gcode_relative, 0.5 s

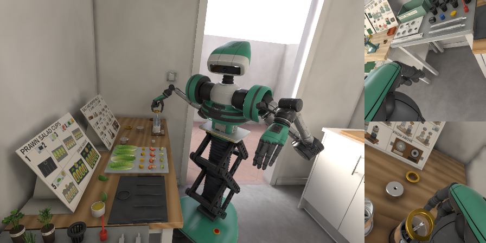R 64 -578 944, 13 12 -99, 69 -73 0, 32, tips 15 14 124, 15 80 125, 7 43 68, -10 41 61, -22 40 55. L 371 386 1064, 0 0 -100, -100 0 0, 96, tips 15 12 123, 21 -106 124, 4 -106 125, -13 -107 122, -28 -104 102. Base. Camera 1053 570 1397, -71 -62 -33, -68 73 10

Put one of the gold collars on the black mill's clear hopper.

T1 G91 G1 X-0.4 Y-0.2 Z-16.2 A0.0 B0.0 C0.0 S17.5
